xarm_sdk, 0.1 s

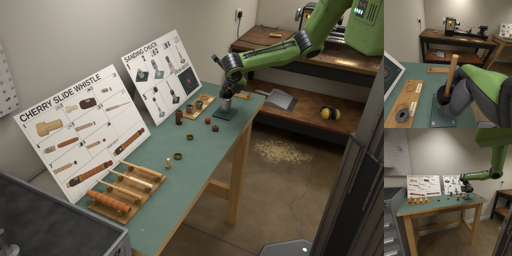R 278 -490 103, 25 -32 -91, -86 -51 -5, 50, tips 14 13 124, 24 78 126, 6 79 126, -10 42 58. Base. Camera 687 692 741, -18 -82 -55, -98 20 2
arm.set_servo_cartesian([277.7, -490.5, 102.9, -176.6, -23.7, -60.6])
arm.set_gripper_position(445)
arm.move_thumb(14.1, 13.1, 124.4)
arm.move_index(24.2, 77.9, 125.6)
arm.move_middle(5.8, 78.7, 125.6)
arm.move_ring(-10.2, 41.7, 57.8)
base.move(0.0, 0.0, 0.0)

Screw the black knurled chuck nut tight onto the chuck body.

arm.set_servo_cartesian([276.4, -493.2, 102.6, -175.4, -22.3, -32.6])
arm.set_gripper_position(543)
arm.move_thumb(15.1, 9.1, 124.4)
arm.move_index(23.2, 84.9, 125.6)
arm.move_middle(5.8, 84.7, 125.6)
arm.move_ring(-10.2, 40.7, 62.8)
base.move(0.0, -0.1, 0.0)
